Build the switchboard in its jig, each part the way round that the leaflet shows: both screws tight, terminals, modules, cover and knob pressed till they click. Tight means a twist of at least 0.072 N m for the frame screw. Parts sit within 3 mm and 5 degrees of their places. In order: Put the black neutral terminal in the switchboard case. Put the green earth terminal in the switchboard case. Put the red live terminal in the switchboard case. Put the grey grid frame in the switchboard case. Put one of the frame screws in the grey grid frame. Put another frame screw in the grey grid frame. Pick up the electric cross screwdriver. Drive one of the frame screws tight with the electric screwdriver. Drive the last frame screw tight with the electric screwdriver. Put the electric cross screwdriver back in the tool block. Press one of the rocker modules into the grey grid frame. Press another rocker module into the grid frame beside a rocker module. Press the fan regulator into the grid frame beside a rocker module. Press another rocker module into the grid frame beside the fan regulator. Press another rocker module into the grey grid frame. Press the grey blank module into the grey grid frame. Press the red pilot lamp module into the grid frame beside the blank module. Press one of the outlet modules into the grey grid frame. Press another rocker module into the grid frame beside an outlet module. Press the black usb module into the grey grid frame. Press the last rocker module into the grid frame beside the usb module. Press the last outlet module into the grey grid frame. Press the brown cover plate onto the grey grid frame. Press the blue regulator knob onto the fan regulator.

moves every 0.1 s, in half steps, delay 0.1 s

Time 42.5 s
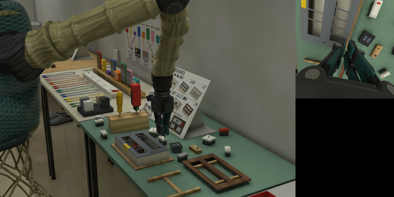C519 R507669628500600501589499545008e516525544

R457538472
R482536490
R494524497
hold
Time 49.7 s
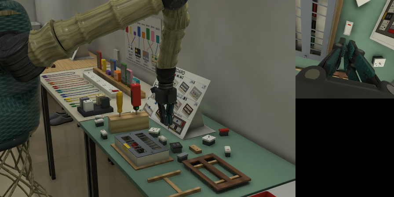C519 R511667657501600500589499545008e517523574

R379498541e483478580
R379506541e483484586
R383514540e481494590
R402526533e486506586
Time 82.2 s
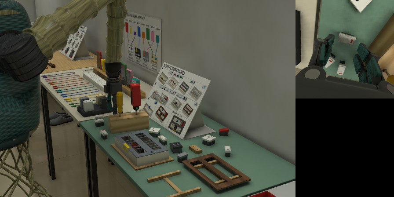C519 R456682734500600499546499411058e465525669

hold
hold
R503518500501498501500
R504534501
R504536501501498499500
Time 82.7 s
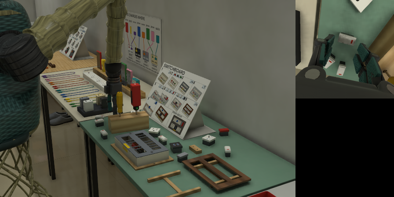C519 R456685734499600500546500411058e466528669

R500524500501498499476
hold
hold
R501500499
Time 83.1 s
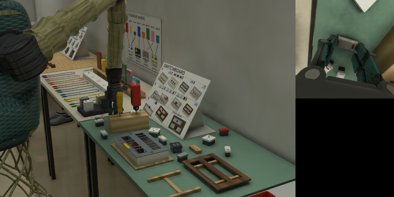C519 R456689735500600500547500412044e465530671

hold
hold
R499480501500498500500
R494456494500492500500
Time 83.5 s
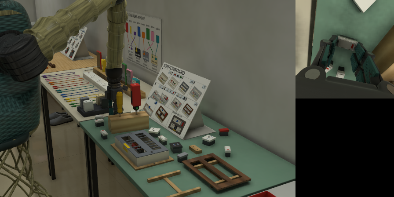C519 R457689735500600500547500412044e465529670

R479428473500474500500
R461410451500452500500e508420451
R445406431499432499500e511416439
R435412418497418500500
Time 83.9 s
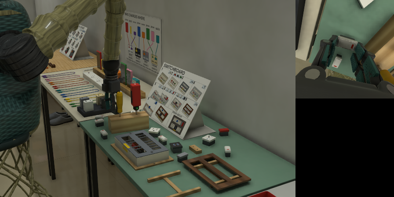C519 R451673727500600501569501427044e466512661

R434418408499410501500
R443422403499406501500e531436420
R471428398497410500500e553452408
R503436397497416500500
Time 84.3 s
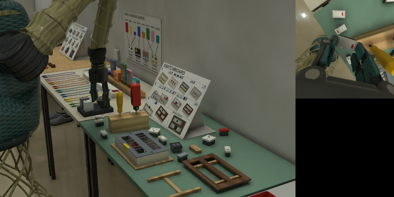C519 R438655707501600501599500486044e471497644

R547454402497422503500
R585472410499432501500e600506370
R605492416497454500500e593518375
R612508420497476500500e573520388
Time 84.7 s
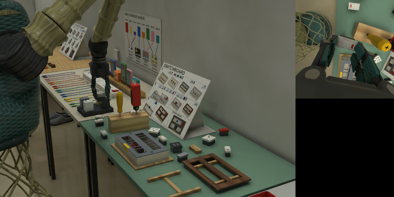C519 R450646687500600501592500539044e490496617

R615524426e561524402
R615536432499498499500e554528415
R612554434e549538433
R603568440e545546451
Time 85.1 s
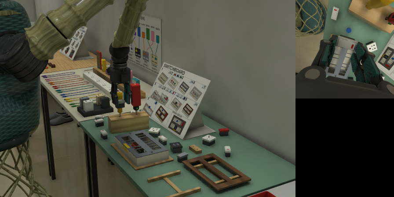C519 R474652671499600500589501546044e503503597

R579584455e538552485
R553588471e528552515
R524574485e518544530
R507554496e509530530
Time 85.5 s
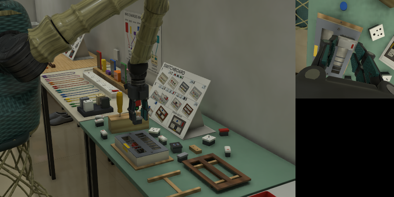C519 R489670662499600500589501545044e509514597

R501528499e504514518
hold
hold
hold
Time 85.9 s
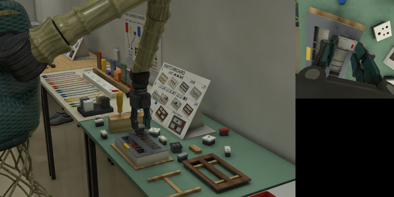C519 R490675662500600500589500545044e510516600

hold
R499504499
R497508497500502500500
R497510497
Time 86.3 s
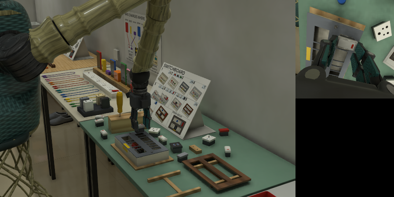C519 R490675662500600500589500545044e510517600

R499508499
R500508500
R500510500
R500510500
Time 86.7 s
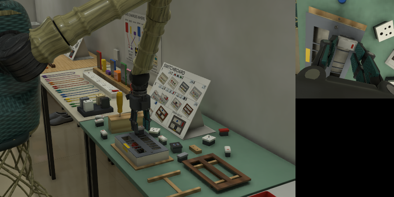C519 R490677661500600500590500544044e510518602

R500510500
R500510500
R499510501
R499510501
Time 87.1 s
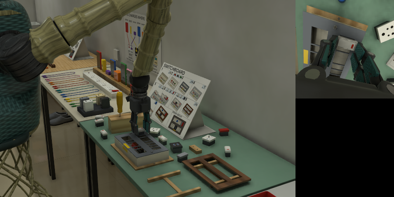C519 R490679661500600500590500544044e510519603

R499512501
R500514500
R500514500
R500514500e504512504
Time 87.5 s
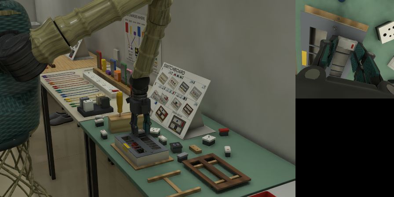C519 R490681661500600500590500544044e511520604

R499518501e504514507
R499520501e503514511
R499518501e503512511
R499500501500500500500
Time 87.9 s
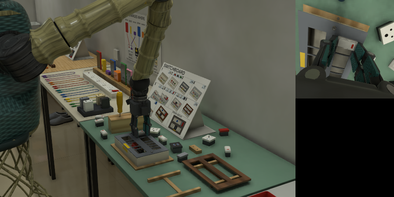C519 R490683661500600500590500544044e511522604

hold
hold
hold
hold
hold
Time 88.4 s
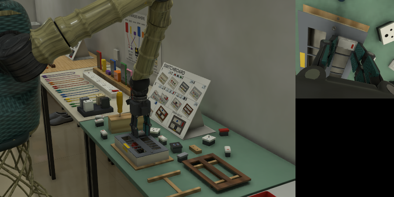C519 R490683661500600500590500544044e511522604

R500500500500500500510
R500500500500500500508
hold
hold
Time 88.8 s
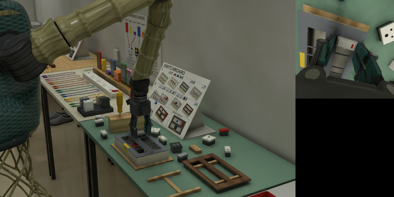C519 R490683661500600500590500544052e511522604

hold
R500488500500496500500
R501472501500490500503
R517466503500470500500
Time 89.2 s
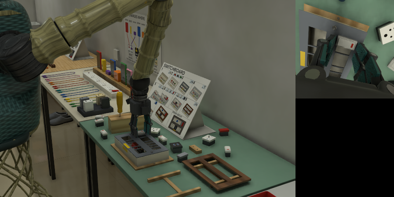C519 R490680662500600500588500547053e511519603

R535474505499446499505e511500459
R547484508500428500500e519516451
R549492508500418500500e522524454
R549496508500416500500e522528459
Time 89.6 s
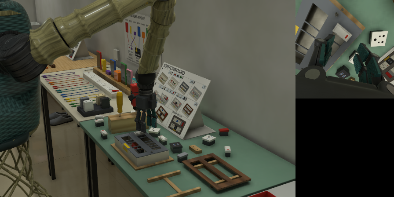C519 R499676663500600500554500584058e514522593

R547498508499416499500e519530465
R548500509499414499500e519532468
R551504510501412499500e518532469
R551510510501418499500e517534475
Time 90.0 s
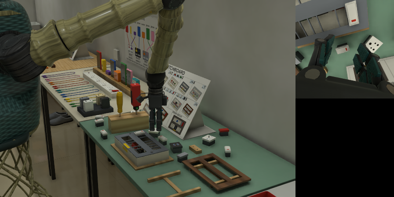C519 R510676665500600500493500600058e518529586

R545516507500426500500e514534483
R532520508500446500500e511532492
R515528505501468499500
R504522501501484499500
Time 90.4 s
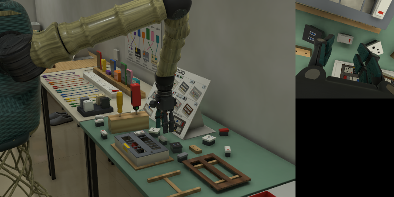C519 R517681666500600500453500588058e521536584

R500510500
hold
hold
R499518499
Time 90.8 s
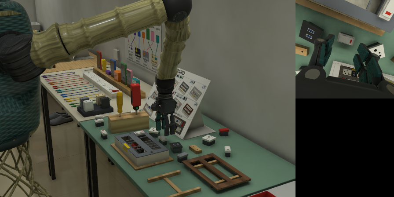C519 R517682666500600500451500587058e521537584

R500536497
R500536500
R500524500500500500476
R500510500
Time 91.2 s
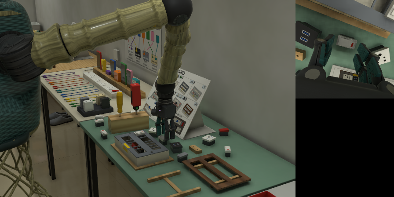C519 R517689666500600500451500587057e522540587

hold
hold
hold
hold
